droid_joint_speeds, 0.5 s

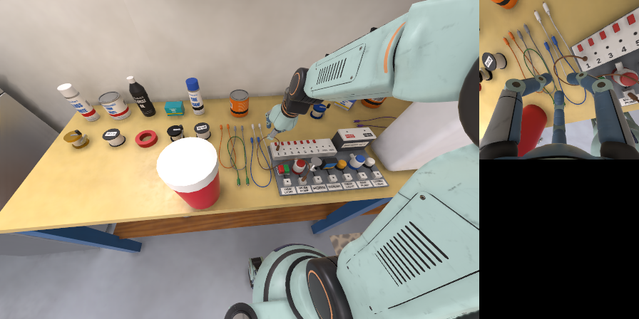R joints -1 5 118 12 31 142, 479 37 195, 37 12 -92, -79 -48 -38, 29, tips 0 -22 147, 20 12 147, -20 11 147. Torso joints 317. Base. Head -5 55. Camera 40 204 639, 57 -5 -82, -9 -100 0

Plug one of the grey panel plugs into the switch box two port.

[-0.24, 0.53, -0.23, 0.98, -0.74, 0.10, 0.80, 0.000, 0.000, 0.000, 0.000, 0.000, 0.000, 0.000, 0.000, 0.000, 0.000, 0.000, 0.000, 0.000, 0.00, 0.00]
